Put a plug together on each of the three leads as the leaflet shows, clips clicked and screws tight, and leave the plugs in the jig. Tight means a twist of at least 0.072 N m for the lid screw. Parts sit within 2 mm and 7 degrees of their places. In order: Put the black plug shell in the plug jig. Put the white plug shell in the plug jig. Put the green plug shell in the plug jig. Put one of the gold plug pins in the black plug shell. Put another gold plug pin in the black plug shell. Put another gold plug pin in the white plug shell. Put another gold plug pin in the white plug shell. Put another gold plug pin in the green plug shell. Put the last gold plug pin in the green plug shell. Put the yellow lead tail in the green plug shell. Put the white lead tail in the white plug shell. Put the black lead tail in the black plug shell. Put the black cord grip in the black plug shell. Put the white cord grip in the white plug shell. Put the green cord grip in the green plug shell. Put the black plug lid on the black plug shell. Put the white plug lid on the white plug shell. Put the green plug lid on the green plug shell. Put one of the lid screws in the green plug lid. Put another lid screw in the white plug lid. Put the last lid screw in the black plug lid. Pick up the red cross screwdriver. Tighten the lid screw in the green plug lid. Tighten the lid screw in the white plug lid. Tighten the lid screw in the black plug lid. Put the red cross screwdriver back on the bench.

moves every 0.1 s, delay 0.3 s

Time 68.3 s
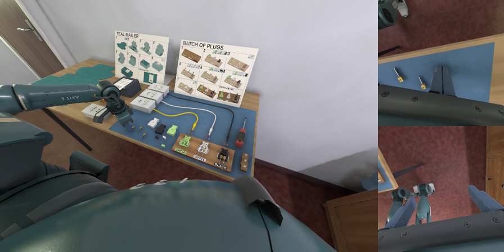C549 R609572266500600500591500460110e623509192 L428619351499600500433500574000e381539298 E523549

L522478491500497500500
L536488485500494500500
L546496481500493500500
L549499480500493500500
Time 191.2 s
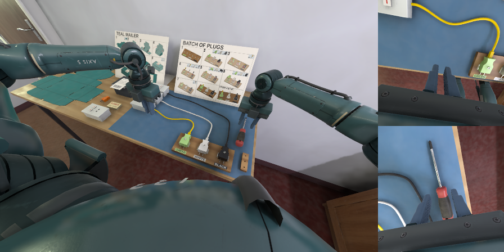C549 R565608347500600501589500454042e596548278 L460590350500600500589500454013e394527314 E523549

R499505498 L504498499501493499500
R498510497 L509496499502485499500
R499514496 L515493498504474499500
R499516497e499504499 L520491497506465499500e511489507
R499516498 L525488496507456500500
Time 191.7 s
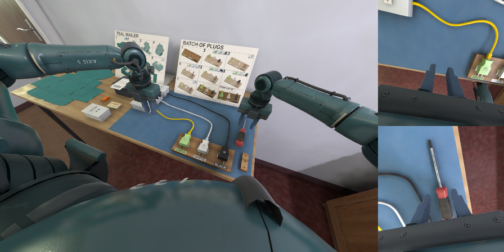C549 R564609346500600500589500454042e596548278 L461589349501600501592500460028e394527314 E523549

R499513499 L527487496508450501500
R500513500 L528487495508447502500
R500511500499500500460 L527487494508446504500e541478521
R500506500500500500460 L527486493506446505500e548474519
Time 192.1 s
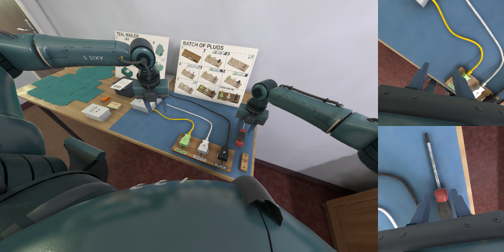C549 R564616345500600500589500454042e596551278 L470585348498599510599501515050e399523318 E523549

R500500500500500500462 L527486492505446507500
R500493500 L527486491504445508500
R500485500 L527487490503446508500
R500476499 L528486488501446509500e548488506
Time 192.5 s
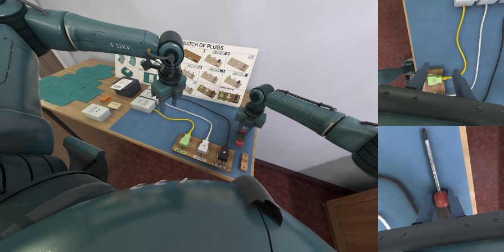C549 R564619345500600500589500454027e595553278 L482580345481597513559501581050e416514326 E523549

R500469496499502501500 L528486487499447509500e543491503
R499464491495512503500 L530486488497446508500e536496502
R498463485491524507500 L531486488496446507500e529500501
R496465479487534511500 L532486488494447507500e521501500
